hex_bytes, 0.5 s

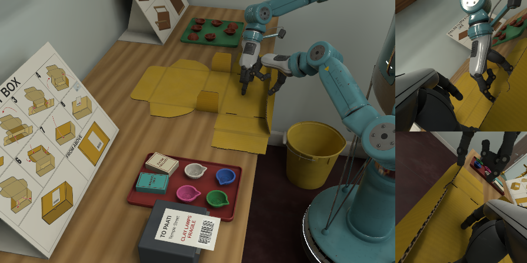R 166 683 1075, 0 100 1, -38 0 -93, 47, tips 15 6 125, 14 92 126, 6 44 70. L 189 605 954, -28 94 21, 74 35 -58, 36, tips 16 -13 125, 15 -84 125, 6 -44 74. Base. Camera 700, 0 64 77, 100 0 0

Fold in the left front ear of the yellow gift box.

80080080080080080073F8008008008008008008007FF80C6BEC2964A7838E8A6697B8088427FE800800800800800800800800800
